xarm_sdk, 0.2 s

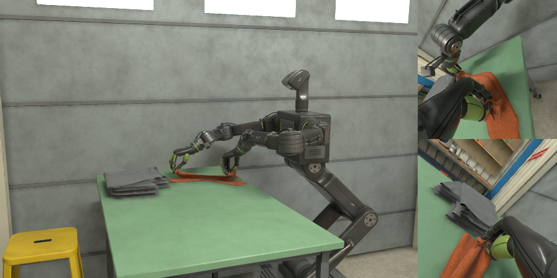R 657 -67 874, 34 1 -94, 94 2 34, 0, tips 13 47 121, 22 56 126, 3 57 126, -12 49 122, -28 51 109. L 405 40 870, 6 -7 -100, -62 78 -9, 0, tips 16 -47 121, 23 -60 126, 4 -56 125, -12 -52 122, -28 -55 109. Base. Camera 941 1824 1329, -23 -96 -16, -97 23 0
right.set_servo_cartesian([656.8, -67.4, 873.8, 160.1, 0.1, 91.2])
right.set_gripper_position(0)
right.move_thumb(13.0, 47.5, 121.0)
right.move_index(21.6, 55.5, 125.7)
right.move_middle(3.5, 56.5, 125.8)
right.move_ring(-12.2, 49.0, 121.9)
right.move_little(-27.6, 50.9, 109.4)
left.set_servo_cartesian([404.9, 39.5, 869.7, -175.0, 0.1, -141.6])
left.set_gripper_position(0)
left.move_thumb(16.4, -46.9, 121.4)
left.move_index(22.6, -60.1, 125.6)
left.move_middle(4.4, -55.9, 124.7)
left.move_ring(-12.5, -52.3, 121.9)
left.move_little(-27.7, -54.7, 109.5)
base.move(0.0, 0.0, 0.0)

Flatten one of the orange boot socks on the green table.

right.set_servo_cartesian([652.8, -69.1, 869.6, 160.1, 0.1, 91.2])
right.move_thumb(19.5, 72.7, 106.5)
right.move_index(19.6, 35.6, 116.6)
right.move_middle(4.7, 45.0, 120.0)
right.move_ring(-12.2, 49.8, 121.9)
right.move_little(-27.5, 50.9, 109.4)
left.set_servo_cartesian([403.1, 35.7, 865.7, -175.0, 0.0, -141.6])
left.move_thumb(20.0, -72.7, 106.6)
left.move_index(20.3, -40.5, 117.5)
left.move_middle(4.6, -47.7, 120.9)
left.move_ring(-12.5, -52.2, 121.9)
left.move_little(-27.5, -55.3, 109.5)
